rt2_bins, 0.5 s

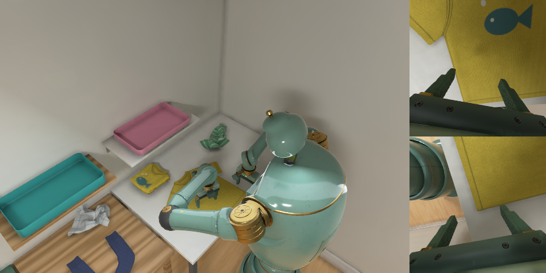R 297 -145 849, -1 0 -100, 100 1 -1, 87. L 393 52 843, 0 0 -100, -31 -95 0, 87. Base. Camera -197 766 2106, 48 -56 -67, -75 -66 1

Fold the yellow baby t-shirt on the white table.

0 132 128 123 128 128 131 79 110 135 124 127 127 68 79 128 128 128
